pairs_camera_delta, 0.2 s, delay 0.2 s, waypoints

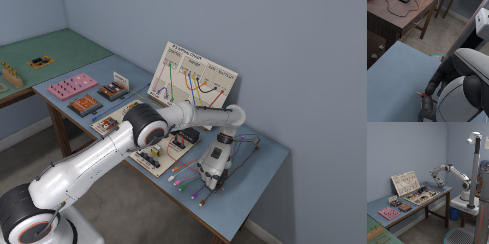R 143 265 1054, 8 82 57, -62 49 -61, 0, tips 24 53 154, 26 78 156, 9 62 102, -14 57 90, -30 56 81. Base. Camera 1719, 11 -74 -66

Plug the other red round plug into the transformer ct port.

position x=-11 y=-24 z=-13 rotation rx=+6.3 ry=+0.9 rz=+4.8 grip=+1 thumb thumb_x=+1 thumb_y=+4 thumb_z=-2 index index_x=+1 index_y=-5 index_z=-2 middle middle_x=+0 middle_y=+0 middle_z=-2 ring ring_x=+0 ring_y=+1 ring_z=-2 little little_x=+0 little_y=+0 little_z=-2 | base forward=+0 left=+0 turn_left=+0.0
